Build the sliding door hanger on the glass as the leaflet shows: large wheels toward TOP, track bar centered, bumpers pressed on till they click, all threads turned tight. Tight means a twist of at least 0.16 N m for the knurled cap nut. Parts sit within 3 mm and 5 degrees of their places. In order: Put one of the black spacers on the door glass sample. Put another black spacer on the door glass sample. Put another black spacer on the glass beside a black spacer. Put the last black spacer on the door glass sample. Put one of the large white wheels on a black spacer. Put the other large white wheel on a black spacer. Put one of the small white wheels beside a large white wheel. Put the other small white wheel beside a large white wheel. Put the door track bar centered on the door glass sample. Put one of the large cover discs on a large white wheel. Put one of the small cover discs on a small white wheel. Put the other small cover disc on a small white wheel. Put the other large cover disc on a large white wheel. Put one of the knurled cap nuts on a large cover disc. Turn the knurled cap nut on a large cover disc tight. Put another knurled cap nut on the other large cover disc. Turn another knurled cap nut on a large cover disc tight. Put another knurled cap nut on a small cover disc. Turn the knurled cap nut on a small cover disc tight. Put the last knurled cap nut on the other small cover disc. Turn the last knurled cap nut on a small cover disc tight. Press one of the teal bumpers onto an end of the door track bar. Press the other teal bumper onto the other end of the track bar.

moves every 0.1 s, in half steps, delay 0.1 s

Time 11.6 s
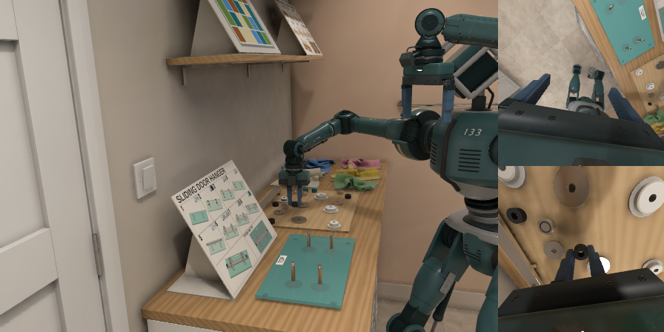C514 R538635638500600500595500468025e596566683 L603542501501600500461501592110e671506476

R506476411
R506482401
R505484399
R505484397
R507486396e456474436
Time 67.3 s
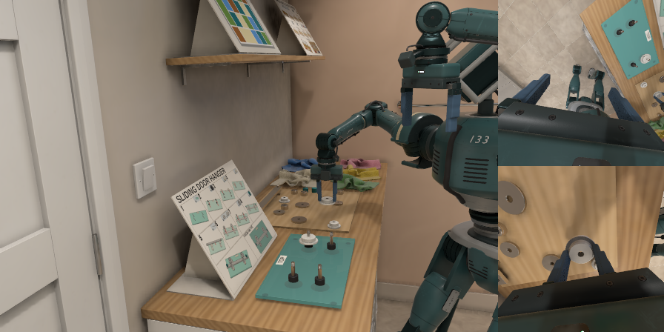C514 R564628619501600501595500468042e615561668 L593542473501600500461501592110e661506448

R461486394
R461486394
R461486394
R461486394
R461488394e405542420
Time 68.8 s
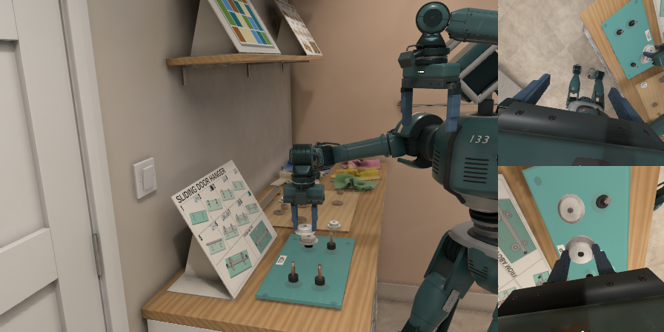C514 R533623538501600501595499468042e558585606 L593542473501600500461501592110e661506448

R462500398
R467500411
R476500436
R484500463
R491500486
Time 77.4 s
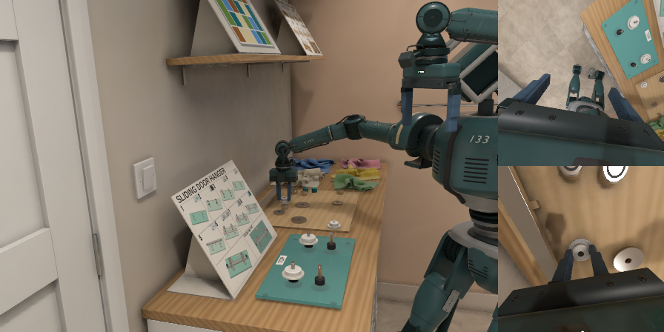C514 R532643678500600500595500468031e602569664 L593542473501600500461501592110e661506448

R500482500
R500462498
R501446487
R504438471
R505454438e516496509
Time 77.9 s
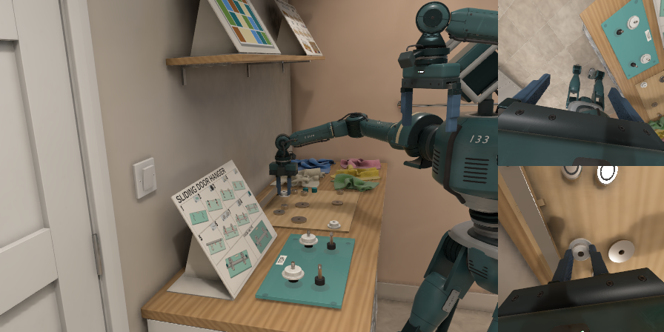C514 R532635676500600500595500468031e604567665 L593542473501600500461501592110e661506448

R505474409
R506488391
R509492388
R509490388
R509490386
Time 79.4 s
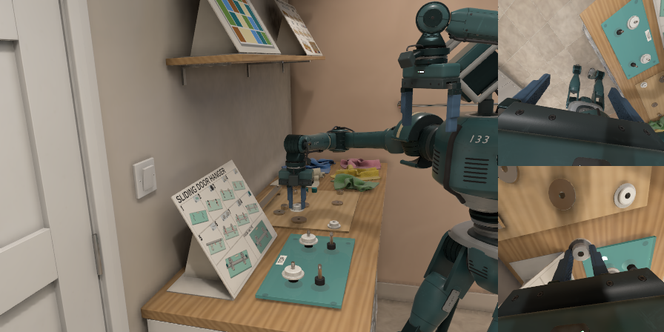C514 R535624589500600501595500467031e579579648 L593542473501600500461501592110e661506448

R507492386
R507496388
R507498388
R507498388498498500500
R509498386
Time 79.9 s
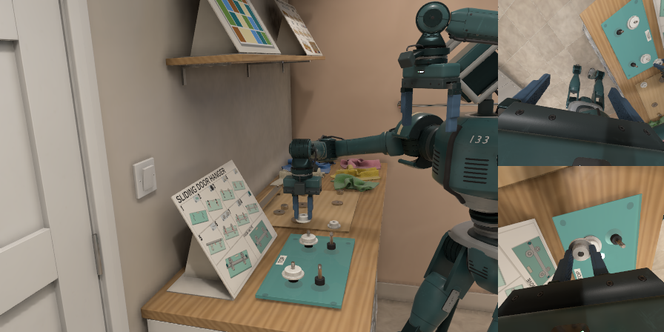C514 R536623562500600501595500467031e567583631 L593542473501600500461501592110e661506448

R509500386
R507500386e469486402
R507500386e475478401
R507498386
R509500386
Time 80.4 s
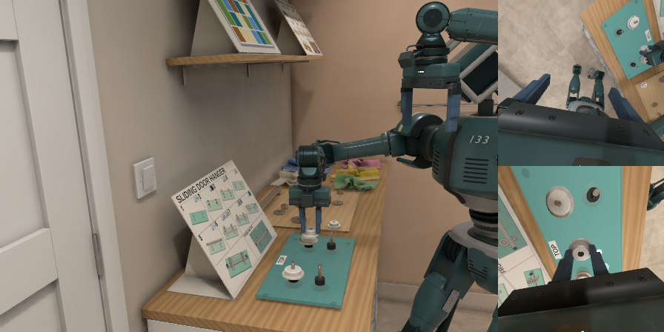C514 R538623532500600500595500468031e558582606 L593542473501600500461501592110e661506448

R508498390
R507500396
R504498420
R503500446
R501500475
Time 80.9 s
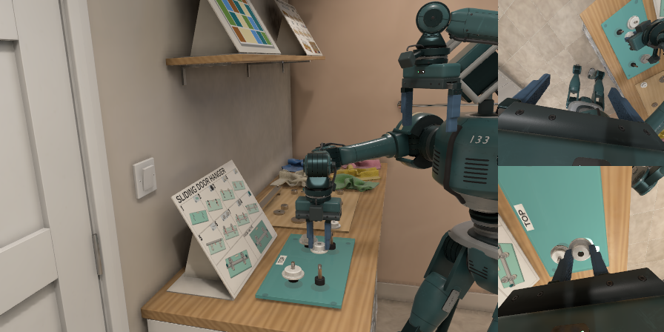C514 R539623506500600500595500468031e558580577 L593542473501600500461501592110e661506448

R500500492
R500500500500500498500
R500500500
hold
R500502498
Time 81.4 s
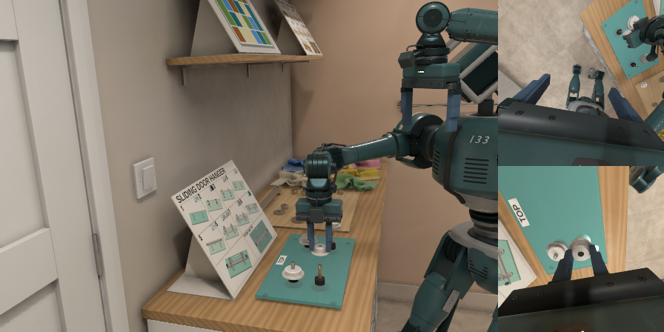C514 R539623505501600500595499468031e558580576 L593542473501600500461501592110e661506448

R498508490
R494516481
R493522477
R493522477500502502500
R495520487
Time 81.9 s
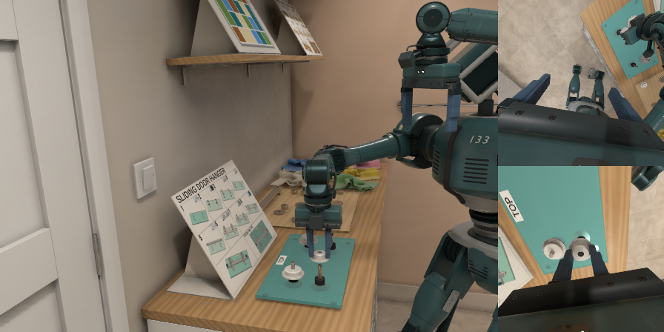C514 R538626501501600500595499468031e559580573 L593542473501600500461501592110e661506448

R499516494
R500516500
R500518500
R500524500
R500528500
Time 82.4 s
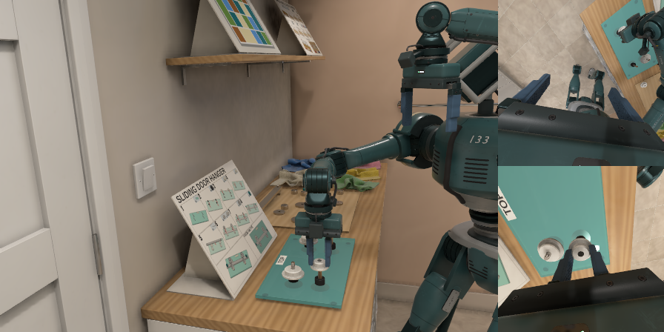C514 R537632500500600500595500467031e560583571 L593542473501600500461501592110e661506448

R500532500
R500530500
R500522500
R500512500
hold
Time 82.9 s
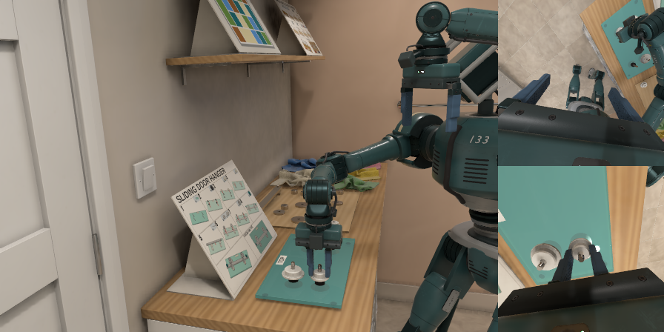C514 R537638500500600500595500468031e560586571 L593542473501600500461501592110e661506448

hold
R500504500500500498511
hold
hold
R498502502
R498500502
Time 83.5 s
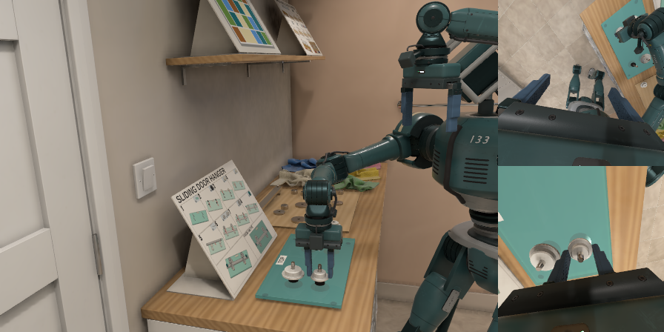C514 R537638500500600500595500468042e561586571 L593542473501600500461501592110e661506448

R498486502
R498466502
R500438502
R504424507
R509438531
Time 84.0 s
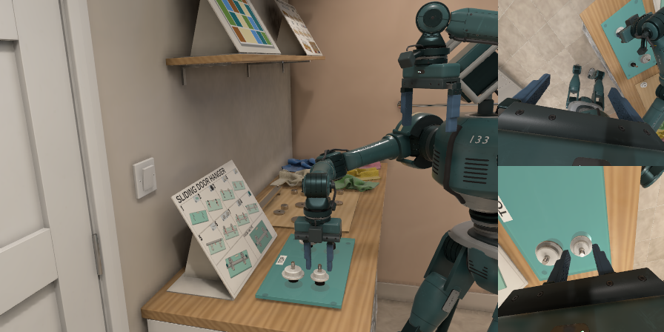C514 R537629500500600500595500467042e559581572 L593542473501600500461501592110e661506448

R516464556
R522486583
R526498597
R529504606502500500500
R530506606
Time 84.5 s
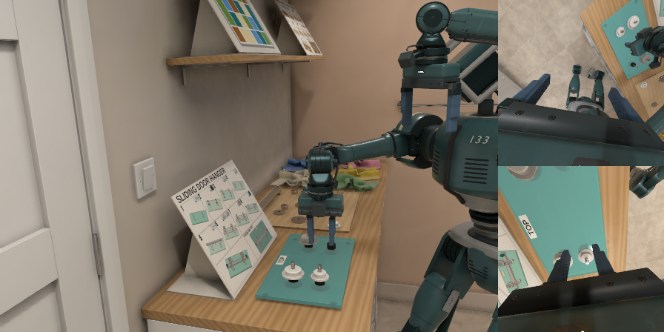C514 R542622516500600499595500467042e556581588 L593542473501600500461501592110e661506448

R530506606
R530506606
R529506606
R529506606
R528506604
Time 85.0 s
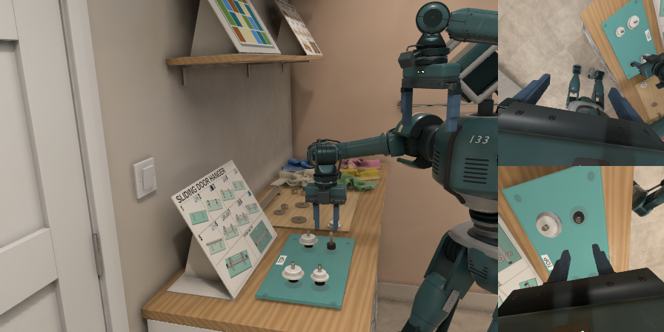C514 R550623543500600500595500467042e560583616 L593542473501600500461501592110e661506448

R530506604
R530508606
R528512604
R527518599
R525522591500500500500
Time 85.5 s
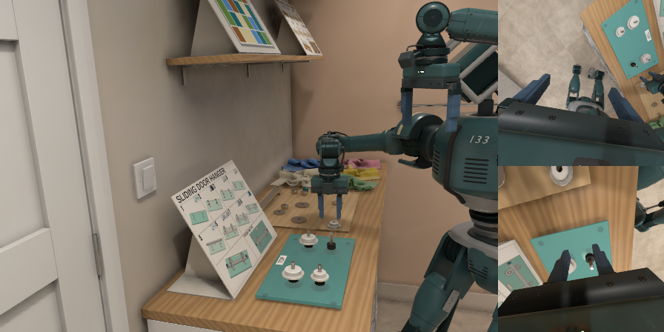C514 R558625571500600500595500467042e575580643 L593542473501600500461501592110e661506448

R521520569
R514514548
R507508523
R502502508
hold
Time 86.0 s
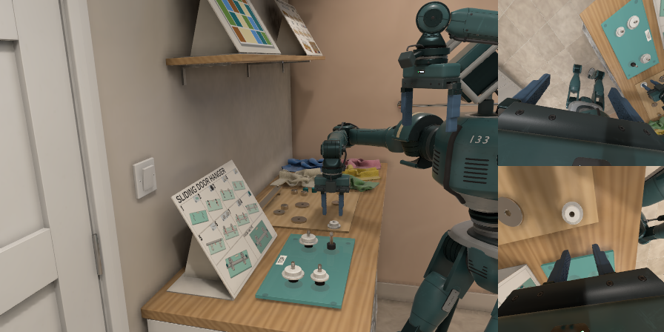C514 R564629587500600500595500468042e590575657 L593542473501600500461501592110e661506448

hold
B498497500
B492491500
B484482500
R501500504 B479476500
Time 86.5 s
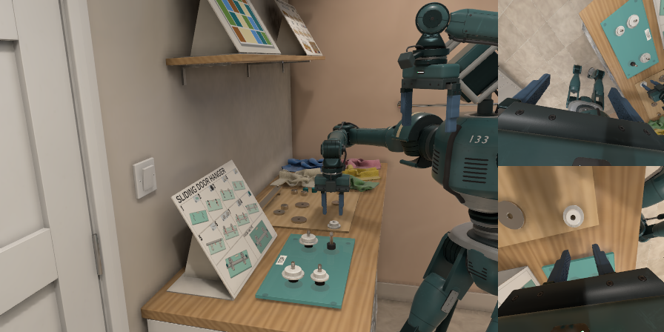C514 R564629589500600500595500468042e590575659 L594542475501600500461500592110e661506450

B479476500
B483481500
B491490500
hold
hold
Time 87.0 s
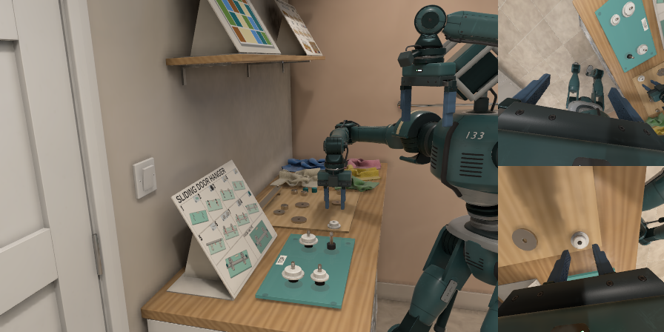C514 R568629602500600500595500468042e594575672 L598542488501600499461501592110e666506463

hold
hold
hold
hold
R498514500
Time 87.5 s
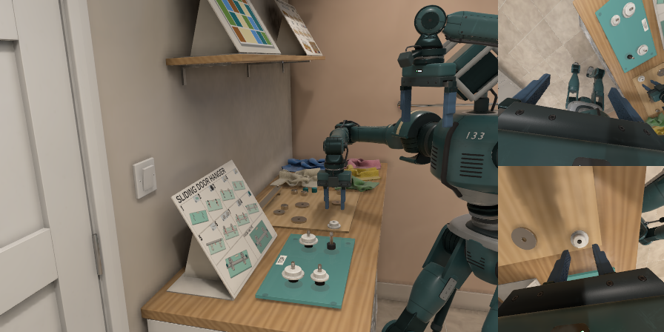C514 R568629601500600500595500468042e594575671 L598542487501600500461501592110e665506462

R498530500
R496546501
R494556499
R496552499
R500538500
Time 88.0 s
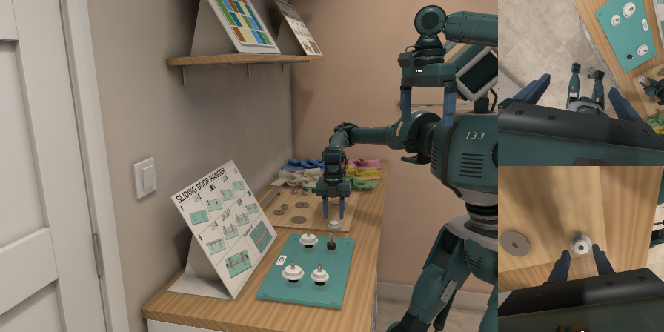C514 R567639601500600500595500468042e594577671 L598542487501600500461501592110e665506462

R500522500
R500510500
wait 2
R500500500
hold
R500500500500500500480
hold
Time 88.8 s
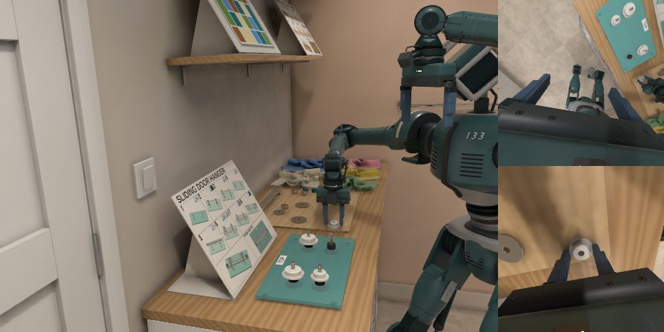C514 R567644601500600500595500468042e593578670 L598542487501600500461501592110e665506462

hold
hold
R500498500
R500486500
R500468498
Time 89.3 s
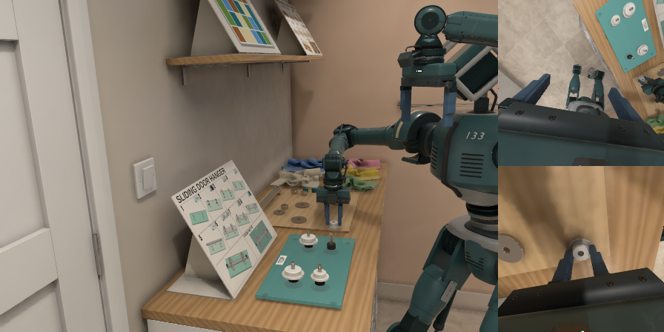C514 R567643601500600500595500468031e594578671 L598542487501600500461501592110e665506462

R498448492
R496436480
R490442453
R485458428
R481468412
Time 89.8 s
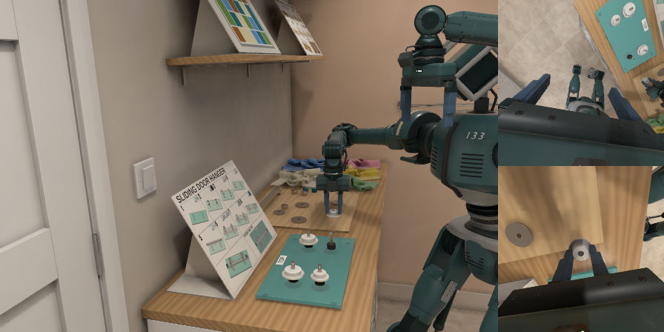C514 R566631597500600500595500467031e590578668 L598542487501600500461501592110e665506462

R480470406e426516409
R480474404
R480476404
R480484406
R481490412
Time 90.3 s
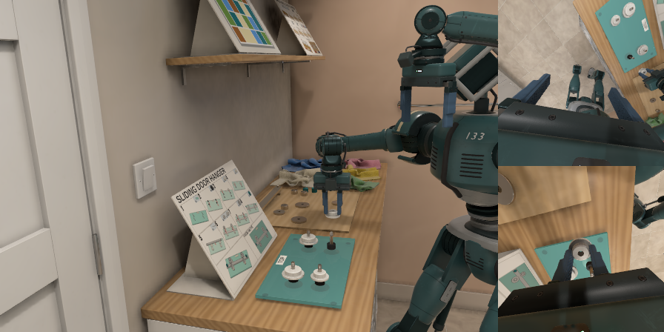C514 R560623572500600500595500467031e571583645 L598542487501600500461501592110e665506462

R486494432
R491496455e485490456
R495498478e492486483
Re498492498
R500500500
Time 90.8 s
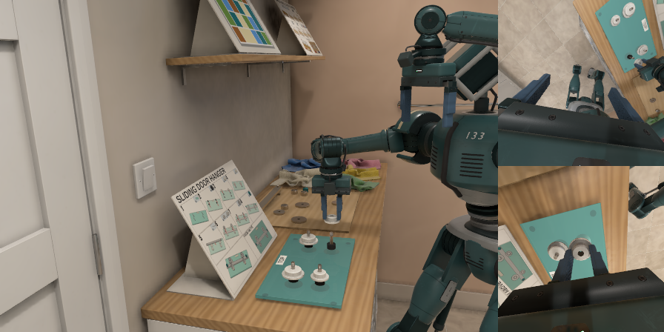C514 R557622557500600500595500467031e564582630 L598542487501600500461501592110e665506462

hold
R500502498
R498508488500498500500
R494516479
R493520475
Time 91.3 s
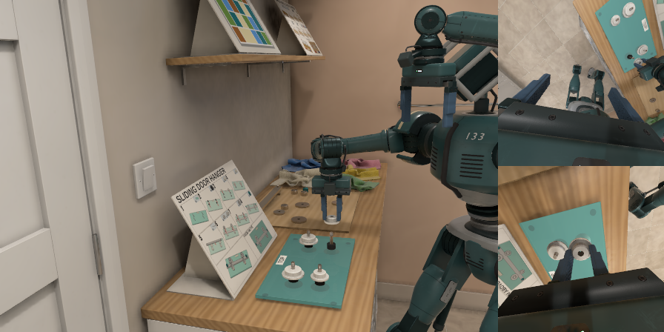C514 R556623555500600500595500468031e564583628 L598542487501600500461501592110e665506463

R493520477
R495518485
R497516495
R500516500
R500518500
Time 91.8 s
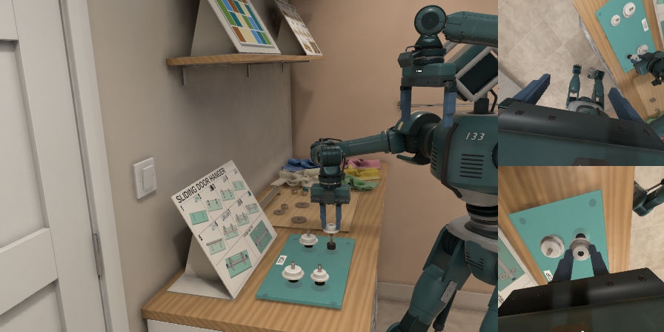C514 R555627551500600500595500468031e563584625 L598542487501600500461501592110e665506463

R500524500
R500530500
R500532500
R500530500
R500520500
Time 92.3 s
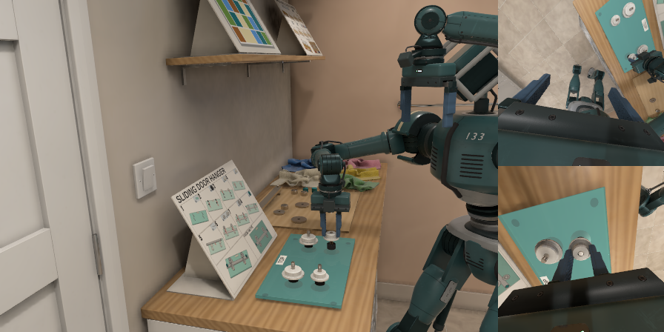C514 R555635552500600500595500468031e564588625 L598542487501600500461501592110e665506463

R500510500
R500504500
hold
hold
hold
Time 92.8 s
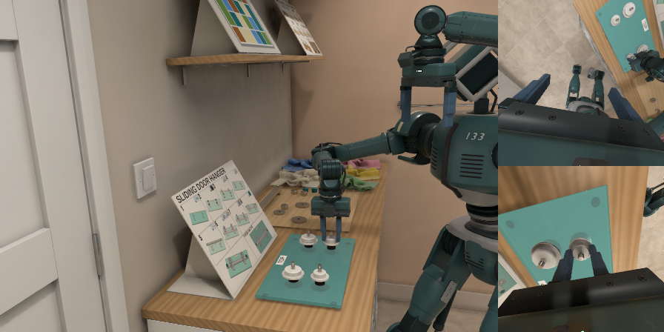C514 R555637552500600500595500468031e565588625 L598542487501600500461501592110e665506462

R500500500500500500511
hold
hold
hold
R500492500
R500476500
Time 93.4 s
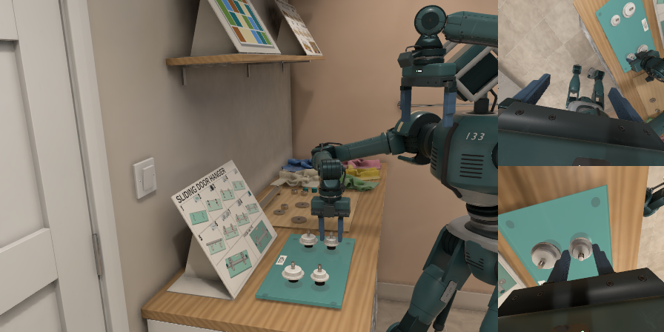C514 R555637552500600500595500468042e565588625 L598542487501600500461501592110e665506462

R498452502
R497432505
R488436519
R476460542
R463484567502500500516
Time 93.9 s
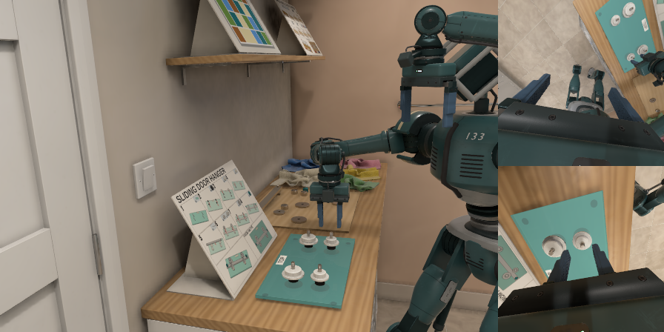C514 R554625553500600500595500468042e564583626 L598542487501600500461501592110e665506462

R452498584
R446504591
R446506591
R444508594
R444508594
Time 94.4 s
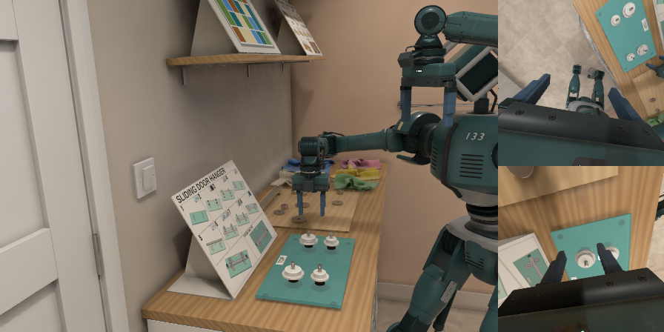C514 R541623577500600501595500468058e571581646 L598542487501600500461501592110e665506462

R446506593500502500500
R446506593
R446506593
R446508593500500502500
R446506593
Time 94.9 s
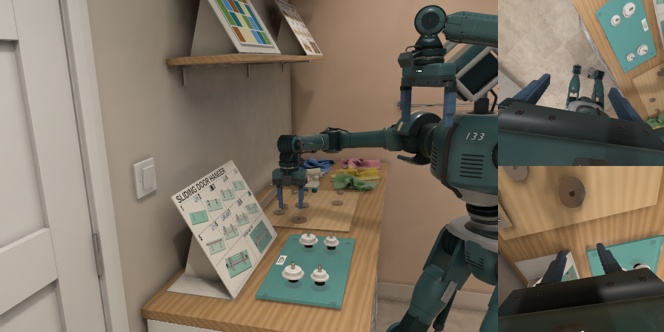C514 R527625602501600500595499468058e578579656 L598542487501600500461501592110e665506462

R444506594
R444506592
R444508594
R448506591500502502500
R447506589e495490495
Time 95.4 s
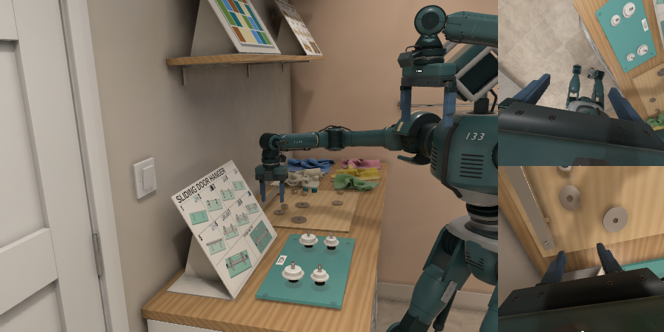C514 R515627624501600500595499468058e580578659 L598542487501600500461501592110e665506462

R456506575
R466504554
R480502531
hold
R498500502
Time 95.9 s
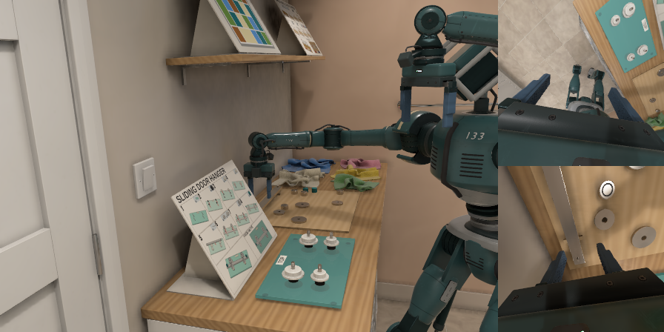C514 R505628642501600500594499467058e578577657 L598542487501600500461501592110e665506462

hold
hold
R503502514
R506506529
R509514553
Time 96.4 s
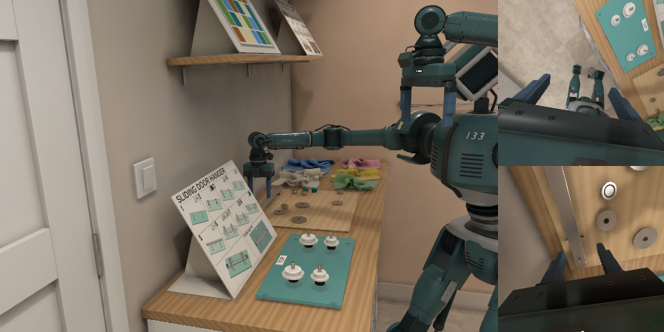C514 R506628644500600500594500467058e579577658 L598542487501600500461501592110e665506462

R513518571
R515522583
R518522584
R517522582
R515522581
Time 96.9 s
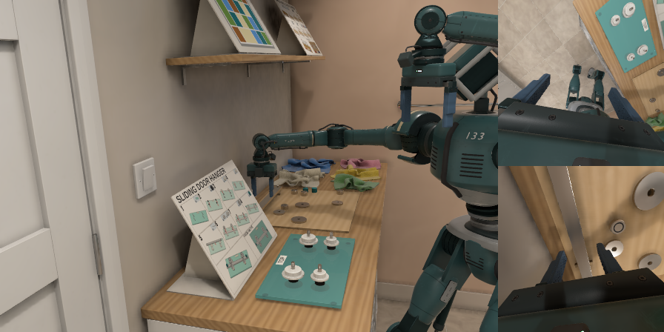C514 R510633661500600500594500467058e584577663 L598542487501600500461501592110e665506462

R511530561
R508536537
R503538516
R501534504
R500524498
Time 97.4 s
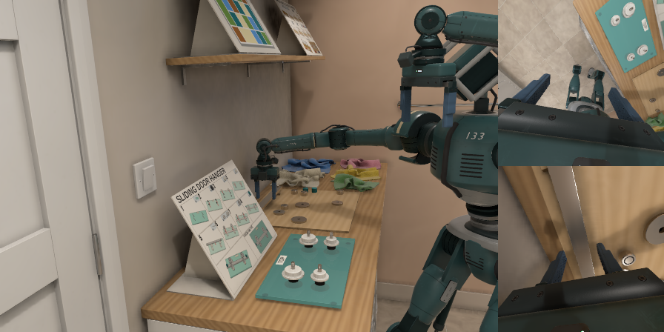C514 R513642674500600500594500467058e586579664 L598542487501600500461501592110e665506462

R500512500
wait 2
R500500500
hold
R500500500500500500462
hold
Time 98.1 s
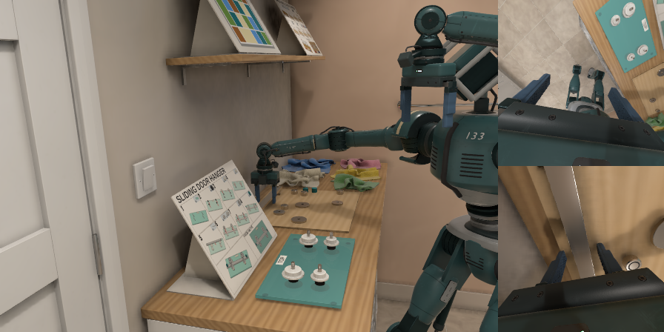C514 R513644674500600500594500467058e586580664 L598542487501600500461501592110e665506462

hold
hold
hold
hold
R498496500
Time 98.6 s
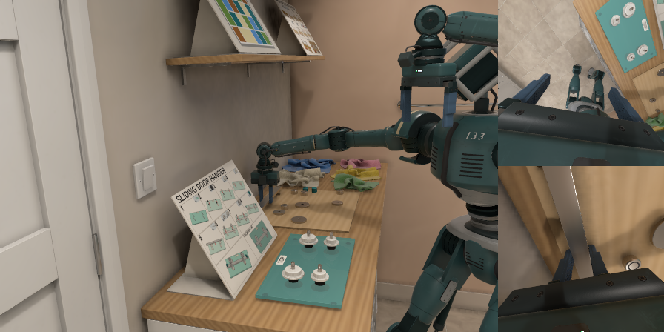C514 R513644674501600500594499467030e586580664 L598542487501600500461501592110e665506462

R500482500
R500460500
R503430495500500502500
R508410482
R525426456
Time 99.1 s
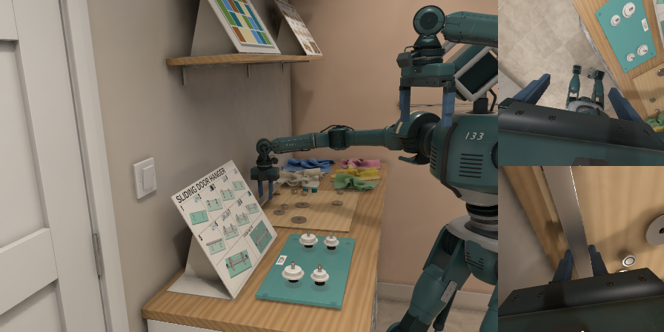C514 R513638674501600501594500467030e587578665 L597542488501600500461501592110e665506462

R540456430
R551478412
R555482403
R554486397
R551484393498498498500
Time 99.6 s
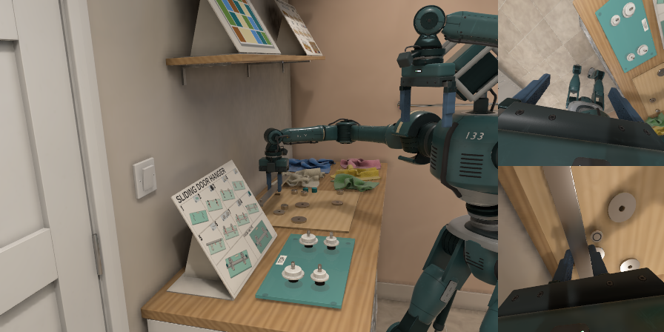C514 R522627656500600501594501467030e595574672 L598542487501600500461501592110e665506462

R547484392
R544486391
R542488389
R538488390
R534490389e461510469
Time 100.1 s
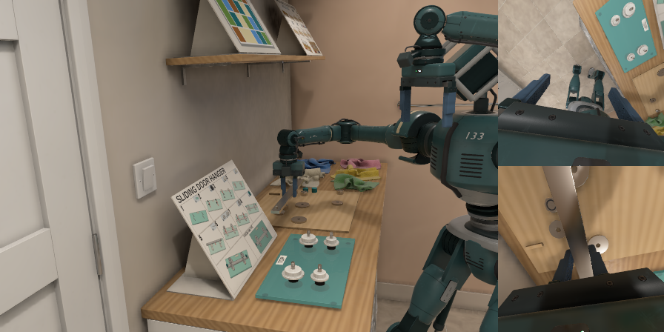C514 R533625628500600501594500467030e594574671 L598542487501600500461501592110e665506462

R529494386e453512459
R527496386e449512453
R527496386
R523494387
R523494387
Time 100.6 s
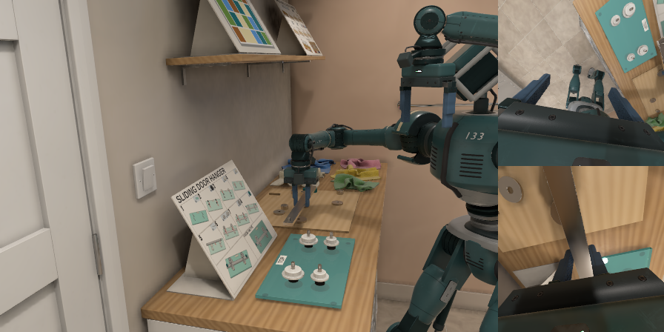C514 R540625599500600501594500467030e582578660 L598542487501600500461501592110e665506462

R523494387
R524494389498498498500
R524494393
R526494399
R522494420
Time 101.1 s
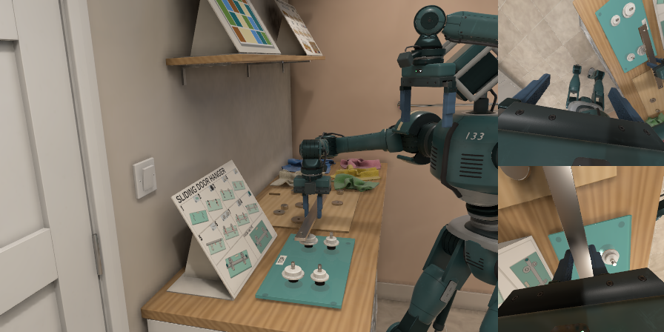C514 R545625570501600500594500467030e568582639 L598542487501600500461501592110e665506462

R515494446
R507494474
R503494493500500500500
hold
hold
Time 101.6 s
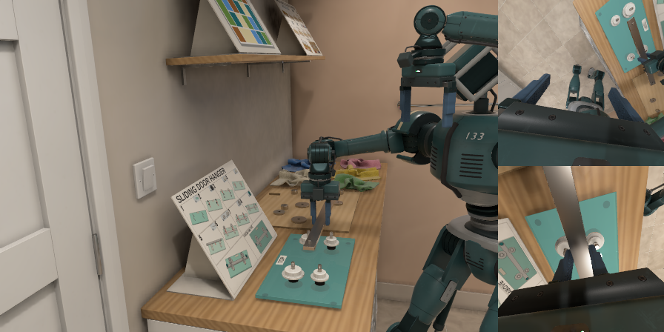C514 R548625557500600500595500467030e564583628 L598542487501600500461501592110e665506462

R495494485
R489496466
R482498443
R476498425
R473498412
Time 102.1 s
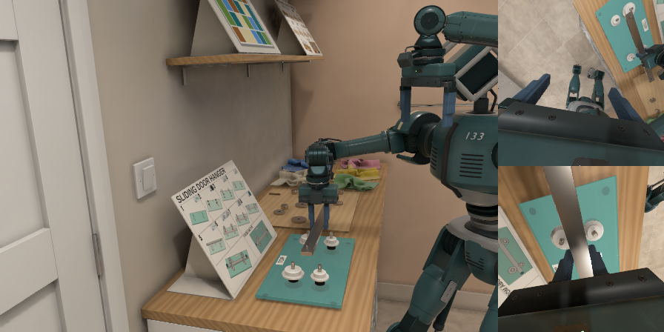C514 R544626546501600501595500467030e562583617 L598542487501600500461501592110e665506462

R473500412498502500500
R477506421
R481512439
R491522465
R495526487
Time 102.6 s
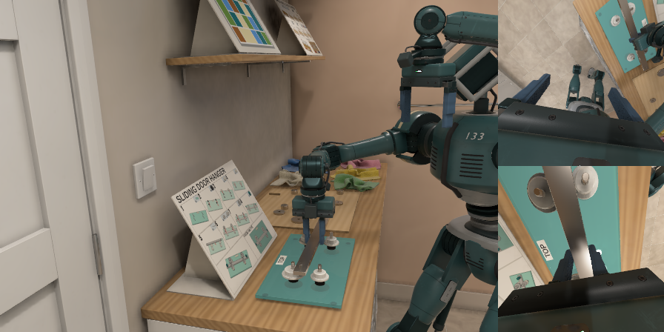C514 R539630529501600500594499467030e562583600 L598542487501600500461501592110e665506462

R500524498
R500516500
R502512500
R500512500
R500508500
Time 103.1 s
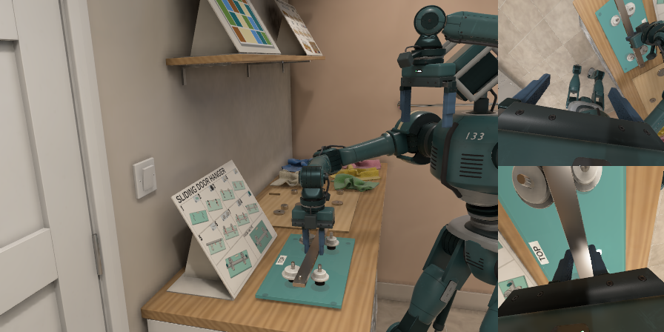C514 R539636528501600500594500467030e562586599 L598542487501600500461501592110e665506462

R500504502
R500498500
hold
hold
R500496502
